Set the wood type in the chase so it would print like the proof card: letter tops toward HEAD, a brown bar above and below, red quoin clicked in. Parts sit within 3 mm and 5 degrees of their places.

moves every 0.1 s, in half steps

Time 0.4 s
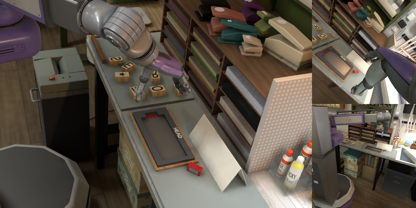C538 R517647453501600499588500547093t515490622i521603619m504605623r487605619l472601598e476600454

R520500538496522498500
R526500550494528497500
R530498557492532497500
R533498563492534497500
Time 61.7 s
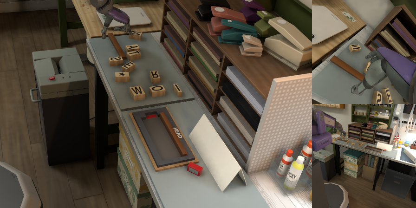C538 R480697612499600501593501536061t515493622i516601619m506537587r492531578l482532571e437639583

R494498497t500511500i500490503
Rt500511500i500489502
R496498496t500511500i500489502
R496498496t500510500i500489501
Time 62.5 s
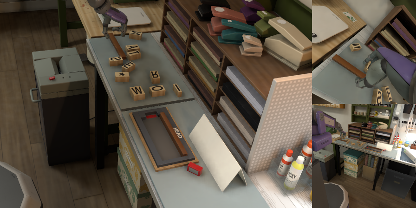C538 R478698611499600501593501536026t515515622i516576623m506537587r492531578l482532571e435639582

R494498497t500506500
Rt500507500i500494500
R496498496t500507500i500495500
R496498496t500508500
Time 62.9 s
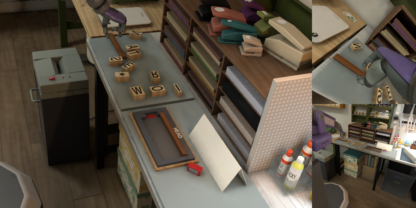C538 R477698611499600501593501536015t515523622i516568623m506537587r492531578l482532571e434639582

R494498497t500505500
Rt500501499i500498500
R496498496t501508497i501491498m500499498r500499498l501500499
R496498496t500502500i499500500m501500500r499500500l501500500
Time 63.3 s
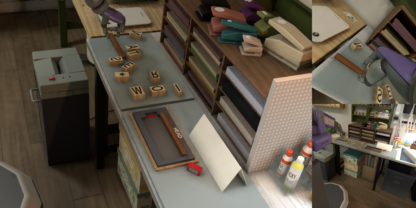C538 R476697611499600501593501536007t515528622i516564622m506536586r492531578l482532570e433639582

R494498497i499502500
Ri499505501m500500501
R496498496500500498500
R496500496
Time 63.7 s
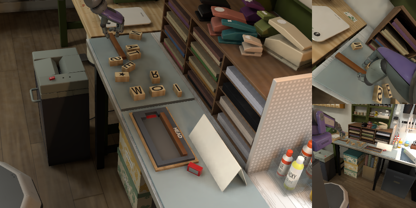C538 R475697611499600501593500536007t515529622i515566623m506536587r491531578l482532570e432639581

R494500497
hold
R496498496
hold
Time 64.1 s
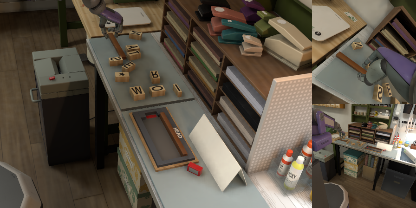C538 R474698610500600501593500536007t515529622i515566623m506536587r491531578l482532570e431639581

R498498498
hold
hold
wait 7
R500528498498502500500
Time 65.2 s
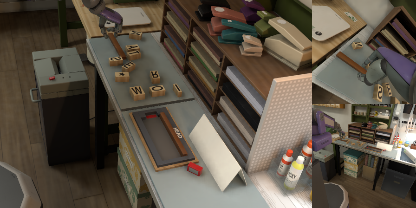C538 R473698610500600501593500536007t515529622i515566623m506536587r491531578l482532570e431639581

R498554496
R498544498
R498520498
R496508496
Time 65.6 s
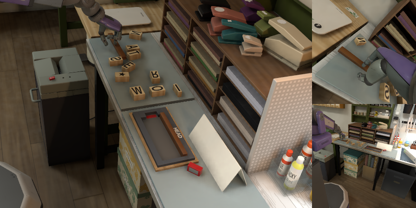C538 R473706610500600500594500535007t515529622i515566623m506536587r491531578l482532570e431646582

R494506497500500500500
R494506497
R493506495
R491506495
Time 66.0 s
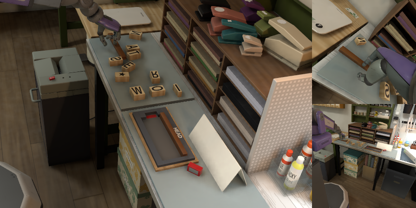C538 R472706610501600500593499535009t515529622i515569623m506536587r491531578l482532570e429646581

R491508495i501496500
R491508495i501495500
R491508495i501494499
R491510495i501492499
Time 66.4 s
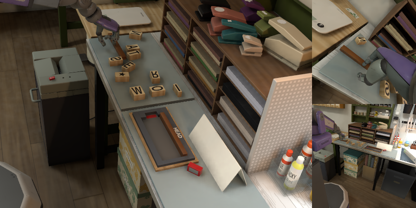C538 R471706609501600501593499536010t515529622i515571623m506536587r491531578l482532570e428647580

R491512495
R489512493i502489499
R489514493i502487499
R489512493i502485498
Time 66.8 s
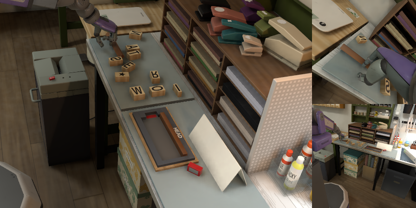C538 R469707608501600500594499535005t515529622i516563622m506536587r491531578l482532570e426647580

R492502497i500496499
R491470495i499504501
R493452495i499506501
R496464496i499505501
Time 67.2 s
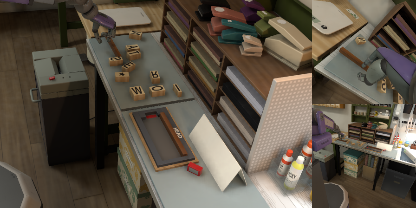C538 R467701608500600500594500535006t515529622i515565623m506536587r491531578l482532570e425643579

hold
hold
hold
hold
R510498501502500498500
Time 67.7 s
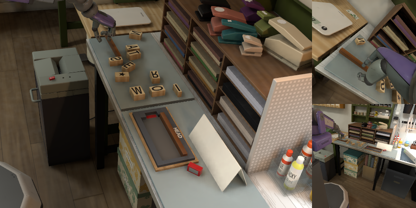C538 R467701608500600500594500535007t515529622i515566623m506536587r491531578l482532570e425642579

R521496506502500496500
R531494511503498492500
R538494514505498489500
R527496509
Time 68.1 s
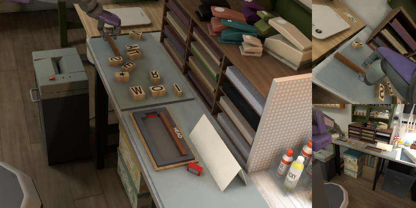C538 R474700610505600502593494536007t515529622i515566623m506536587r491531578l482532570e429643580

R512496503
hold
hold
R500500498
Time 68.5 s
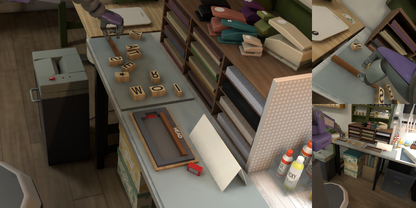C538 R475700611506600502593494536007t515529622i515566623m506536587r491531578l482532570e430643581

hold
hold
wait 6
R496510498500500498500
R494524499
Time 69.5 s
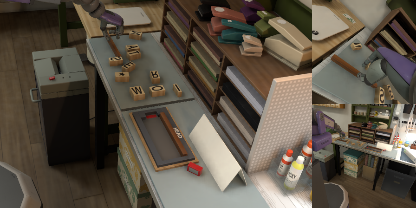C538 R475701611507600502593493536007t515529622i515566623m506536587r491531578l482532570e429644581

R496528498
R500524498
R500516498
R500508498
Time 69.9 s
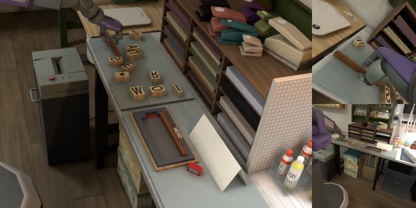C538 R475706611507600502593493536007t515529622i515566623m506536587r491531578l482532570e429648581

R500504498
R500500498
hold
hold
Rt499503500i500498500
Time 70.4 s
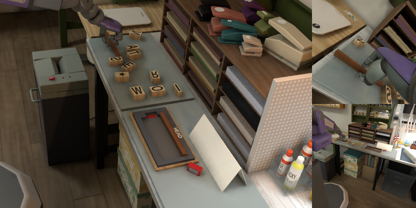C538 R475707611507600502593493536007t515529622i515566623m506536587r491531578l482532570e429649581

Rt500507499i501495499
hold
Rt500505500
Rt500499500i500502500
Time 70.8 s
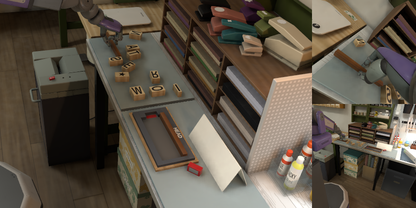C538 R475707611507600502593493536000t515535622i516562622m506536587r491531578l482532570e429649581

Rt500502499i499503501m500500499r501500499
Rt501506497i500497500m500499497r501499496l501500498
Rt501511496i501492499m500498496l502499496
Rt501510496i501491498m500498496r500499496
